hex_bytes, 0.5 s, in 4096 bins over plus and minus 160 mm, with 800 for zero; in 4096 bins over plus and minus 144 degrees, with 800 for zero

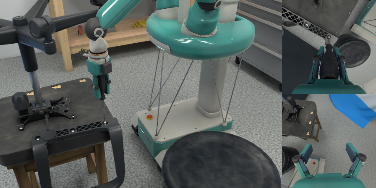R -280 377 1518, -55 75 -36, -56 -1 83, 96. L -147 545 880, 0 100 0, 69 0 72, 29. Camera 1284, -1 53 85, 100 1 0

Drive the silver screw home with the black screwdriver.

8008008008008008000007FA8078027FD7FEB54FFF
